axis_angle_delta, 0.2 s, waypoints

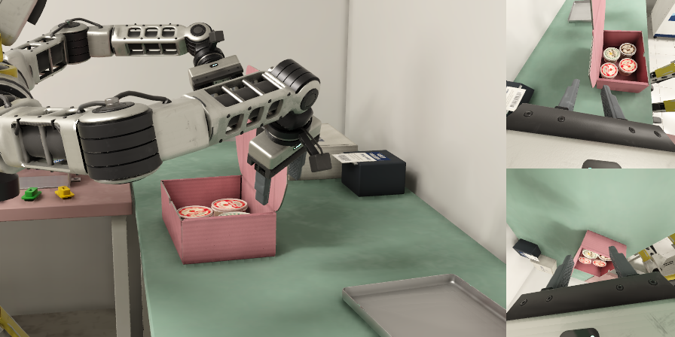R 464 -254 169, 12 55 -83, -86 -36 -36, 66. L 526 194 203, 11 -78 -62, -96 7 -26, 41. Base. Camera 31 -1383 519, 31 91 -26, 95 -33 0

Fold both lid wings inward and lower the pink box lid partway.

right position: 5.0 0.0 0.8; rotation: 0.65 0.38 -0.66 17.0; gripper: 6.2
left position: 0.1 -5.5 -0.4; rotation: 0.08 1.00 -0.01 12.3; gripper: 3.5
base: 0.0 0.0 0.0
